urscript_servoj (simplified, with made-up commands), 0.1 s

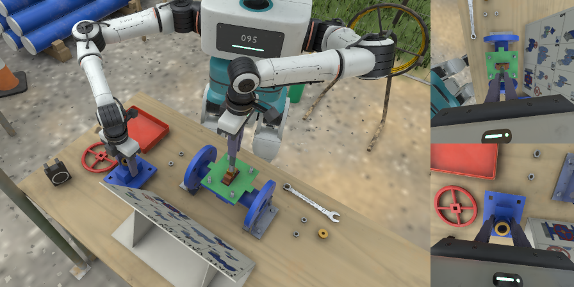R joints 85 58 -99 97 -94 77 -119, 470 -323 69, 0 0 -100, 37 93 0, 44. L joints 116 14 -102 85 -64 87 -38, 459 28 280, 0 0 -100, 96 -27 0, 12. Torso joints 351. Base. Camera 991 87 962, -61 -13 -78, -24 97 3
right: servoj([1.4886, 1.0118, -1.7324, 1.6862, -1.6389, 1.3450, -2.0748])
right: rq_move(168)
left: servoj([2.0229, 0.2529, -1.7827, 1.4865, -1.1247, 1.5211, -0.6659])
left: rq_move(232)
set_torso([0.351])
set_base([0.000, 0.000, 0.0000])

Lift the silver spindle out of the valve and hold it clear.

right: servoj([1.4974, 1.0141, -1.7283, 1.6960, -1.6369, 1.3564, -2.0681])
right: rq_move(188)
left: servoj([2.0688, 0.3482, -1.7543, 1.5338, -1.1015, 1.5836, -0.7080])
left: rq_move(255)
set_base([0.000, 0.000, -0.0001])
